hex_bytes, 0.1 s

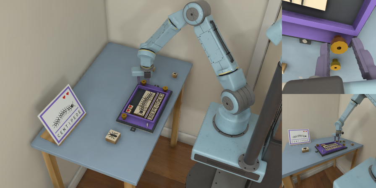R 29 1281 1338, 0 100 0, -100 0 -6, 35. Base. Camera 1331, 0 72 70, 100 0 0

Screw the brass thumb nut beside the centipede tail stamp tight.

8048107FF8017F77C381D800800800
